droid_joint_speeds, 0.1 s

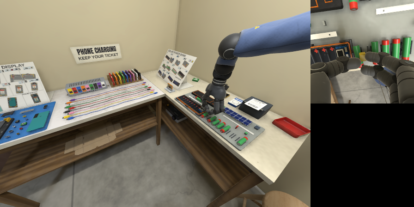R joints 127 24 -120 111 -67 26 -49, 703 -83 57, -1 -2 -100, -75 -66 2, 3, tips 0 -14 159, 15 15 162, -15 8 158. Torso joints 445. Camera 136 30 476, 74 31 -60, 38 -92 0

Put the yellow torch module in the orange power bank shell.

[-0.08, -0.21, 0.09, -0.14, 0.01, 0.02, 0.11, 1.00, 0.000, 0.000, 0.000, 0.000, 0.000, 0.000, 0.000, 0.000, 0.000, 0.002]
